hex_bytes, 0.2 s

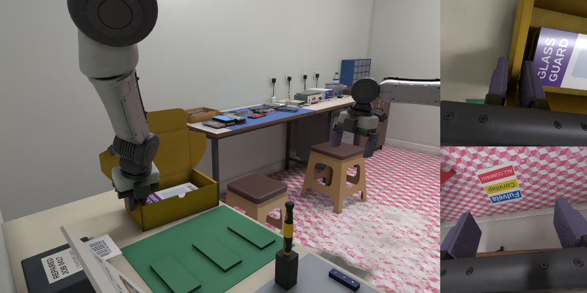R 389 281 854, -11 99 1, 59 7 -80, 94. L -217 342 658, -21 93 32, 83 -1 56, 18. Base. Camera 403, -1 30 95, 100 2 0

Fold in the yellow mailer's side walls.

800800800800800800000800800800800800800AEB800800800
